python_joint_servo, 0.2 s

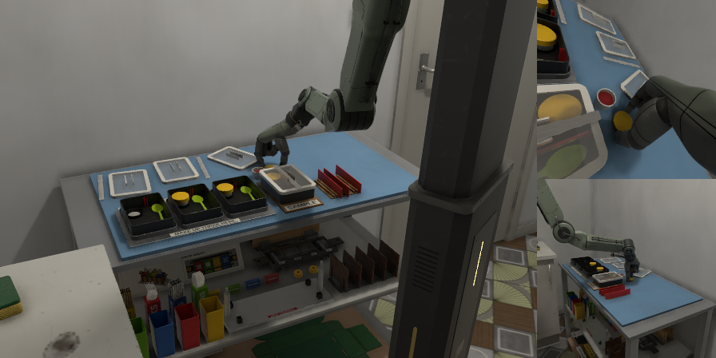R joints 40 17 65 34 -62 -65, 565 -266 851, 0 0 -100, 97 23 0, 26, tips 19 24 149, 20 87 150, 8 52 80, -13 49 71. Torso joints 831. Base. Camera -414 986 1599, 55 -70 -45, -78 -62 1
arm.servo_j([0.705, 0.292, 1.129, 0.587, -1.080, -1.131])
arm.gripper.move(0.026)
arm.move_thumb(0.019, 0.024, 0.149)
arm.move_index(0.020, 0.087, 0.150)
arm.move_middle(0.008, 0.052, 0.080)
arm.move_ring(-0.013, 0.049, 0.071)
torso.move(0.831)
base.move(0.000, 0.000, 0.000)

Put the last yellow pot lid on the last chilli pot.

arm.servo_j([0.704, 0.280, 1.203, 0.573, -1.135, -1.102])
arm.gripper.move(0.012)
arm.move_thumb(0.020, 0.032, 0.148)
arm.move_index(0.020, 0.081, 0.149)
arm.move_middle(0.008, 0.053, 0.079)
arm.move_ring(-0.013, 0.050, 0.069)
